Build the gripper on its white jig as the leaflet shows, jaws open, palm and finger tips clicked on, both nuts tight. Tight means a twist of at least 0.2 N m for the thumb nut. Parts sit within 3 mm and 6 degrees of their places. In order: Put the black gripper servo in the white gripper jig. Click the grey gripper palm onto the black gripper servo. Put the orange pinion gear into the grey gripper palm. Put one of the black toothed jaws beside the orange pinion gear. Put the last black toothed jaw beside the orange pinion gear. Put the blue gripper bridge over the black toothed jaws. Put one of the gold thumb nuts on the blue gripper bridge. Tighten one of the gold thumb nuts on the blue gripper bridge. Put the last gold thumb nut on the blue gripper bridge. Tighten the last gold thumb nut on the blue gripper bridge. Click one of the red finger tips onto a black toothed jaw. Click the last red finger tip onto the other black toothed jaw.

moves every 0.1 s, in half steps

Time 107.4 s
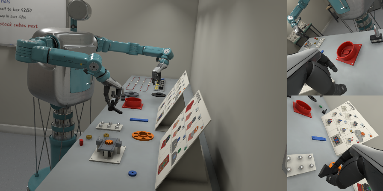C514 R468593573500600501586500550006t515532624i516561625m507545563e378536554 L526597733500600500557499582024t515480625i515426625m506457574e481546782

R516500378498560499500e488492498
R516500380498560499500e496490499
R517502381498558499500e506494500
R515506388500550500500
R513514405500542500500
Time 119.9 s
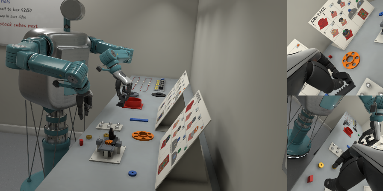C514 R441597537500600500522500598020t515522624i515572626m507543574e375541539 L478592598500600500408500538005t515467624i515437625m507456563e473547681

B503449518
L499500497502500501500 B503444520
B503440521
L501500498500500500500 B503436522
B503434523
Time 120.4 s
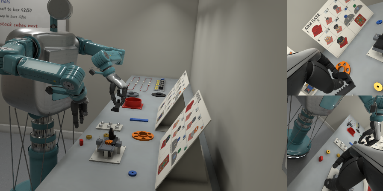C514 R442597512500600500514500599020t515522624i515572626m507543574e375541509 L474593575500600500405500530005t515467624i515437625m507456563e462547658

B504432524
B504431524
B504431524
B503432524
B503434523
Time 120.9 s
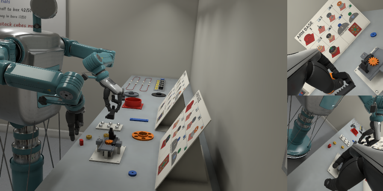C514 R445597482500600500504500600020t515522624i515572626m507543574e379541473 L470593548500600500402500521005t515467624i515437625m507456563e451547630

B503437522
B504440521
B503444520
B503449518
B502454516
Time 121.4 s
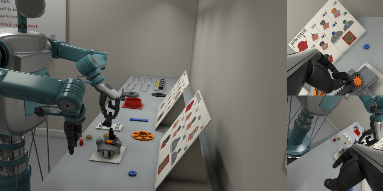C514 R449597458500600500496500600020t515522624i515572626m507543574e385541443 L470593526500600500401500514005t515467624i515437625m507456563e444547605

L499500502 B502460514
B501467512
B501474509
B501481506
B500489504
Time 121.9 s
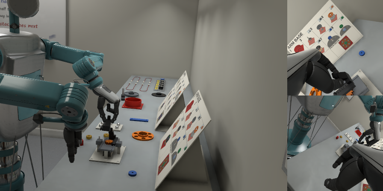C514 R452597447500600500493500600020t515522624i515572626m507543574e388541428 L470593515500600500400500510005t515467624i515437625m507456563e441547592

Lt503485495m500499499
hold
hold
hold
hold
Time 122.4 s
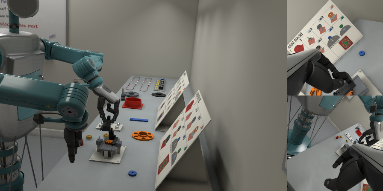C514 R452597447500600500493500600020t515522624i515572626m507543574e389541427 L470593516500600500400500510006t516467624i515437625m507455562e441547592

hold
L500502500
L496520501501506498500
L492540499501510496500
L494550500
L497550501
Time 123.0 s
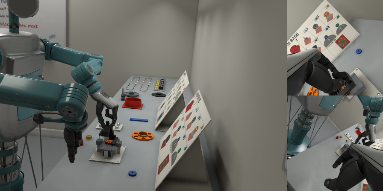C514 R452597447500600500493500600020t515522624i515572626m507543574e389541427 L469600516502600501401502514006t516467624i515437625m507455562e440551592

L500544500
L500532500
L500518500
hold
hold
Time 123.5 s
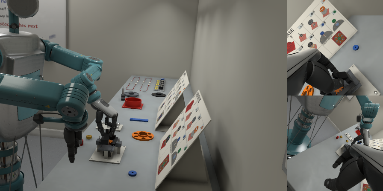C514 R452597447500600500493500600020t515522624i515572626m507543574e389541427 L469607516502600501401502514006t516467624i515437625m507455562e440555592

hold
L499500502500502500500
L501502504
L502504505
L503504503t501485495i503516495
L502504501
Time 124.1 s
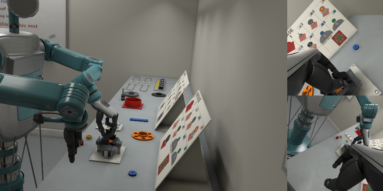C514 R452597447500600500493500600020t515522624i515572626m507543574e389541427 L469607517502600501401502515006t516467624i515438625m507455562e440555593

L504504501
L502506501
L502508501
L500510500
L500510500
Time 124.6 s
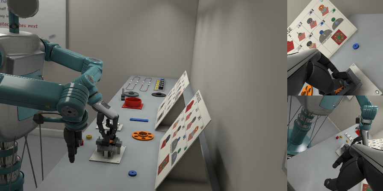C514 R452597447500600500493500600020t515522624i515572626m507543574e389541427 L470609517502600501401502515006t516467624i516438625m507455562e440556594

L500508500500496500500
L500506500500486500500e496500488
L500504500500494500500
L500504500500520500500
L499502502500524500500
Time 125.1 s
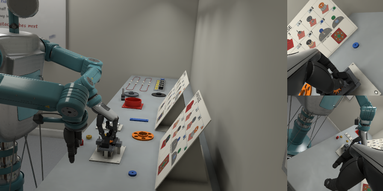C514 R452597447500600500493500600020t515522624i515572626m507543574e389541427 L470611517502600501401502516006t516467624i516438625m507455562e439557594

L501502503500504500500
L500504500500490500500
hold
hold
hold
